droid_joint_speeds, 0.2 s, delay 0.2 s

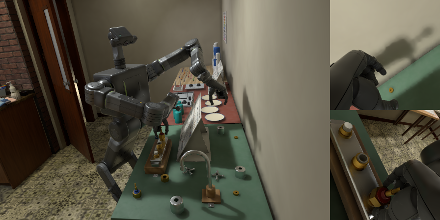R joints 73 -10 -101 98 100 -110 -129, 196 44 110, 0 0 -100, -45 -89 0, 30, tips 15 16 124, 15 77 126, 6 45 77, -10 40 66, -22 39 60. L joints 121 41 -119 111 -109 75 -85, 498 204 292, 0 0 -100, -92 -40 0, 35, tips 15 -13 125, 15 -81 126, 6 -43 74, -10 -40 66, -21 -39 59. Torso joints 376. Base. Camera 978 -911 747, -57 74 -36, 81 57 -11

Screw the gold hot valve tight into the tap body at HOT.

[0.13, -0.11, -0.15, 0.13, -0.13, 0.02, -0.41, 0.82, 0.000, 0.012, 0.000, 0.001, -0.019, 0.000, 0.000, 0.000, 0.000, 0.000, 0.000, 0.000, 0.000, 0.000, 0.000, 0.00, 0.01, 0.00, 0.00, 0.00, 0.00, 0.00, 0.64, 0.000, 0.000, 0.000, 0.000, 0.000, 0.000, 0.000, 0.000, 0.000, 0.000, 0.000, 0.000, 0.000, 0.000, 0.000, 0.000, 0.000, 0.000, 0.00]
